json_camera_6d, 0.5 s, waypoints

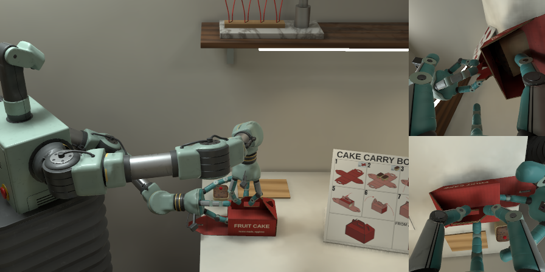R 133 206 1680, 1 88 48, -77 -30 56, 28, tips 0 -22 147, 19 11 147, -19 11 146. L 84 215 1689, 98 -4 -18, 12 88 46, 142, tips 0 82 146, 71 -41 147, -71 -41 146. Base. Camera 1102, 0 -88 -48
{"right": {"position": [0.133, 0.206, 1.680], "rotation": [-0.641, 0.370, -0.673, -0.768, -0.302, 0.565], "gripper": 0.028, "thumb": [0.000, -0.022, 0.147], "index": [0.019, 0.011, 0.147], "middle": [-0.019, 0.011, 0.146]}, "left": {"position": [0.084, 0.215, 1.689], "rotation": [-0.141, 0.473, -0.870, 0.123, 0.880, 0.459], "gripper": 0.142, "thumb": [0.000, 0.082, 0.146], "index": [0.071, -0.041, 0.147], "middle": [-0.071, -0.041, 0.146]}, "base": [0.000, 0.000, 0.000]}

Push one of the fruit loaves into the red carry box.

{"right": {"position": [0.133, 0.205, 1.680], "rotation": [-0.640, 0.370, -0.673, -0.768, -0.302, 0.565], "gripper": 0.028, "thumb": [0.000, -0.022, 0.147], "index": [0.019, 0.011, 0.146], "middle": [-0.020, 0.011, 0.146]}, "left": {"position": [0.095, 0.215, 1.689], "rotation": [-0.141, 0.472, -0.870, 0.123, 0.881, 0.458], "gripper": 0.142, "thumb": [0.000, 0.081, 0.147], "index": [0.071, -0.041, 0.147], "middle": [-0.071, -0.041, 0.147]}, "base": [0.000, 0.000, 0.000]}
